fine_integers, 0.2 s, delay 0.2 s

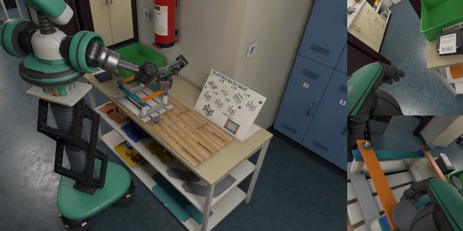R 438 -415 173, 0 1 -100, -16 99 1, 47, tips 15 16 124, 24 78 126, 6 77 125, -10 41 66, -22 39 59. L 328 378 331, 0 0 -100, -100 -1 0, 96, tips 15 12 123, 21 -106 124, 4 -106 125, -13 -107 122, -28 -104 102. Base. Camera -978 -984 1220, 72 26 -65, 35 -94 2
43759,-41497,17302,-2443,31314,106,4702,1505,1563,12438,2369,7786,12551,581,7744,12532,-959,4055,6626,-2169,3906,5917,32844,37817,33122,22266,-22093,-15,9600,1510,1200,12309,2108,-10566,12423,398,-10620,12530,-1253,-10690,12154,-2808,-10441,10220,0,0,0

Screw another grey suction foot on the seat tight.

43814,-41504,17270,-2406,31342,81,2870,1507,2636,12439,2369,6695,12552,581,6667,12531,-961,4060,6582,-2143,3901,5892,32883,37862,33090,22265,-22088,-18,9600,1507,1196,12310,2112,-10563,12425,395,-10616,12531,-1257,-10692,12153,-2810,-10439,10221,6,-4,-5
